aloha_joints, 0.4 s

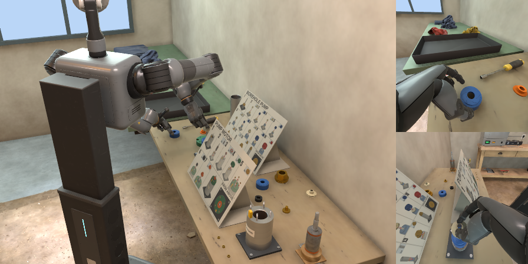R joints 79 35 -103 69 -96 95 37, 524 -205 971, 38 -39 -84, -87 -47 -18, 2, tips 17 33 123, 25 60 124, 6 45 64, -14 43 56. L joints 37 23 -77 57 -9 -40 151, 654 79 818, 36 -46 -81, -72 -69 7, 41, tips 17 -7 123, 27 -86 125, 6 -43 74, -13 -40 66. Torso joints 816. Base. Camera -1019 -917 1857, 79 39 -48, 43 -90 -2
[0.648, 0.408, -1.338, 0.990, -0.155, -0.700, 2.636, 0.43, 0.017, -0.007, 0.123, 0.027, -0.086, 0.125, 0.006, -0.043, 0.074, -0.013, -0.040, 0.066, 1.381, 0.615, -1.802, 1.208, -1.675, 1.650, 0.638, 0.02, 0.017, 0.033, 0.123, 0.025, 0.060, 0.124, 0.006, 0.045, 0.064, -0.014, 0.043, 0.056, 0.816, 0.000, 0.000, 0.000]

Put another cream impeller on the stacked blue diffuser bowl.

[0.661, 0.322, -1.346, 0.845, -0.181, -0.645, 2.667, 0.46, 0.017, -0.005, 0.123, 0.027, -0.087, 0.125, 0.006, -0.043, 0.074, -0.013, -0.040, 0.067, 1.350, 0.577, -1.812, 1.157, -1.688, 1.626, 0.631, 0.00, 0.020, 0.043, 0.120, 0.024, 0.050, 0.121, 0.006, 0.045, 0.064, -0.013, 0.043, 0.056, 0.816, 0.000, 0.000, 0.000]
